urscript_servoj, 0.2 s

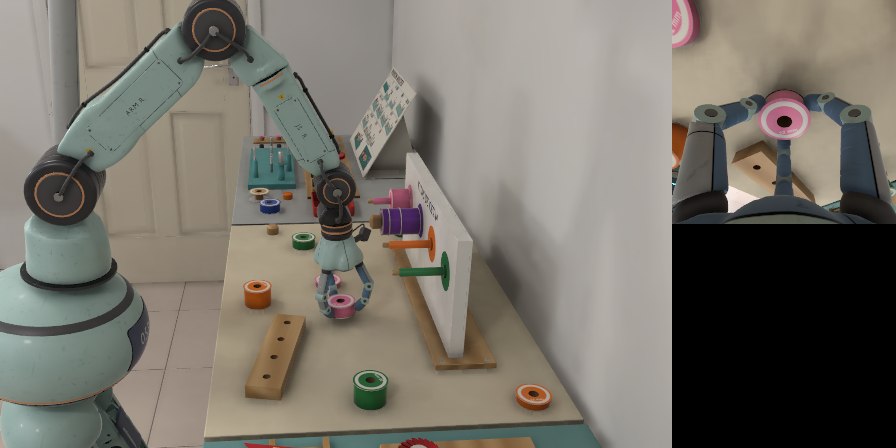R joints -3 34 111 1 26 73, 470 28 34, 6 2 -100, 32 -95 0, 51, tips 0 -32 147, 29 17 147, -30 17 146. Torso joints 306. Base. Camera 349 -1236 729, 8 92 -38, 100 -8 1
servoj([-0.0515, 0.5963, 1.9412, 0.0226, 0.4483, 1.2775])
rq_move(164)
set_thumb([0.000, -0.032, 0.147])
set_index([0.029, 0.017, 0.147])
set_middle([-0.030, 0.017, 0.146])
set_torso([0.306])
set_base([0.000, 0.000, 0.0000])

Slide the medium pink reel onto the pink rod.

servoj([-0.1373, 0.5239, 2.0920, 0.1120, 0.1532, 1.3344])
rq_move(190)
set_thumb([0.000, -0.020, 0.143])
set_index([0.013, 0.007, 0.141])
set_middle([-0.014, 0.008, 0.141])
set_base([0.000, 0.000, 0.0001])
